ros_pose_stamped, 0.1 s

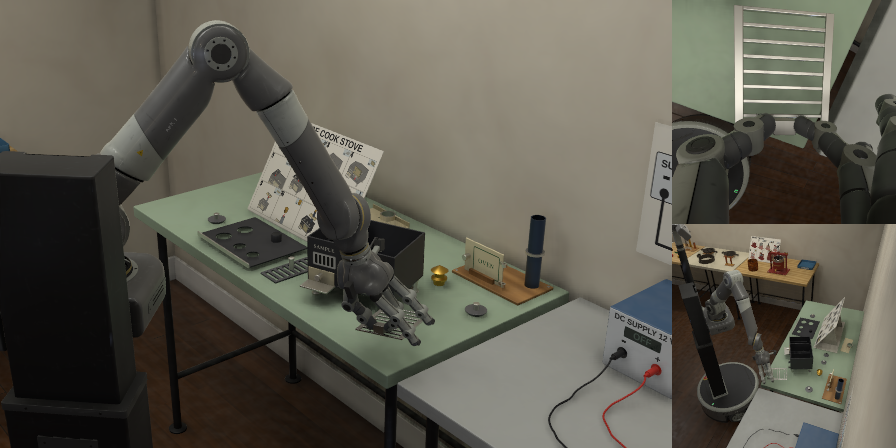R 257 -520 82, 19 -25 -95, -41 -90 16, 17, tips 0 -21 175, 30 101 174, 0 20 178, -30 94 177. Base. Camera -1413 -618 1057, 91 10 -41, 11 -99 0
pose: {position: {x: 0.2571, y: -0.5200, z: 0.0819}, orientation: {x: 0.967, y: -0.197, z: 0.120, w: 0.107}}
gripper: {position: 0.0169}
thumb: {thumb_x: 0.0000, thumb_y: -0.0206, thumb_z: 0.1750}
index: {index_x: 0.0303, index_y: 0.1008, index_z: 0.1742}
middle: {middle_x: 0.0000, middle_y: 0.0196, middle_z: 0.1777}
ring: {ring_x: -0.0303, ring_y: 0.0945, ring_z: 0.1766}
base: {forward: 0.0000, left: 0.0000, turn_left: 0.000}

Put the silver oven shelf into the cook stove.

pose: {position: {x: 0.2443, y: -0.4812, z: 0.0926}, orientation: {x: 0.965, y: -0.193, z: 0.124, w: 0.130}}
gripper: {position: 0.0020}
thumb: {thumb_x: 0.0000, thumb_y: 0.0043, thumb_z: 0.1629}
index: {index_x: 0.0303, index_y: 0.1009, index_z: 0.1741}
middle: {middle_x: 0.0000, middle_y: -0.0221, middle_z: 0.1547}
ring: {ring_x: -0.0303, ring_y: 0.0943, ring_z: 0.1767}
base: {forward: 0.0001, left: 0.0000, turn_left: 0.001}
